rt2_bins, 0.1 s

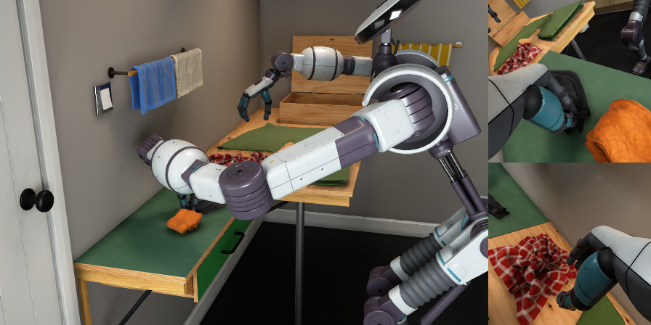R 675 -465 981, -1 0 -100, 91 42 -1, 60, tips 21 17 153, 30 98 154, 6 98 154. L 747 132 802, 1 0 -100, 44 90 1, 0, tips 21 -46 154, 30 -66 156, 6 -63 155. Base. Camera 105 1658 1491, 27 -91 -31, -96 -28 -2

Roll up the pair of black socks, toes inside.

0 128 128 128 128 128 128 126 128 128 128 128 128 128 128 128 128 128 128 129 128 128 128 255 130 120 123 128 133 125 128 130 127 128 128 128
